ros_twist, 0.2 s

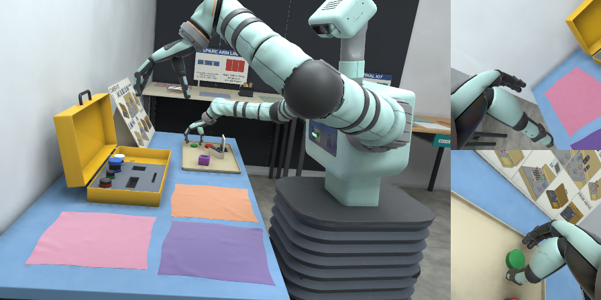R 375 -722 28, 0 0 -100, 92 -39 0, 50, tips 13 8 104, 18 71 105, 4 71 105. L 548 153 372, 0 0 -100, -100 0 0, 81, tips 13 10 103, 18 -89 104, 3 -90 105. Base. Camera 566 955 488, -19 -94 -28, -98 17 11

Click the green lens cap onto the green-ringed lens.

right_twist: {linear: {x: 0.001, y: 0.000, z: -0.028}, angular: {x: 0.00, y: 0.00, z: 0.00}}
right_gripper: {position: 0.050}
right_thumb: {thumb_x: 0.000, thumb_y: 0.000, thumb_z: 0.000}
right_index: {index_x: 0.000, index_y: 0.000, index_z: 0.000}
right_middle: {middle_x: 0.000, middle_y: 0.000, middle_z: 0.000}
left_twist: {linear: {x: 0.000, y: 0.000, z: 0.000}, angular: {x: 0.00, y: 0.00, z: 0.00}}
left_gripper: {position: 0.081}
left_thumb: {thumb_x: 0.000, thumb_y: 0.000, thumb_z: 0.000}
left_index: {index_x: 0.000, index_y: 0.000, index_z: 0.000}
left_middle: {middle_x: 0.000, middle_y: 0.000, middle_z: 0.000}
cmd_vel: {linear: {x: 0.000, y: 0.000}, angular: {z: 0.00}}
